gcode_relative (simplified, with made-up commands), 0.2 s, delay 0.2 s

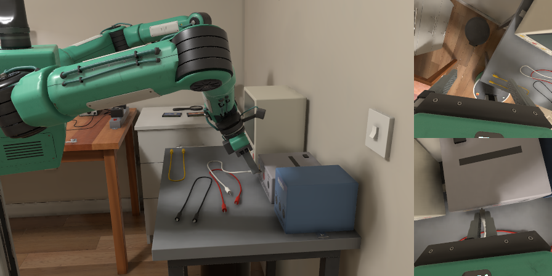R 645 -186 54, 43 -13 -89, -28 -96 1, 10. L 639 255 252, 0 0 -100, 0 -100 0, 110. Base. Camera 190 -1093 470, 31 90 -30, 94 -33 -2

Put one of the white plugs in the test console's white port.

T1 G91 G1 X-0.2 Y-0.1 Z0.9 A0.0 B0.0 C0.0 S24.1
